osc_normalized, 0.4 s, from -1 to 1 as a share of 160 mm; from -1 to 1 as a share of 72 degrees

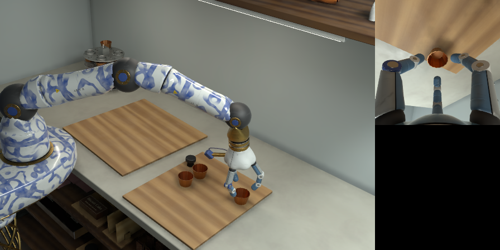R 478 -520 73, 13 -6 -99, 99 8 13, 61, tips 0 -38 146, 33 19 147, -33 19 146. Base. Camera -432 -1159 917, 62 60 -50, 71 -70 4

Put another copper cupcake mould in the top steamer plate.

[-0.002, -0.013, -0.010, -0.002, -0.004, -0.006, 0.15, 0.000, 0.000, 0.000, 0.000, 0.000, 0.000, 0.000, 0.000, 0.000, 0.000, 0.000, 0.000]
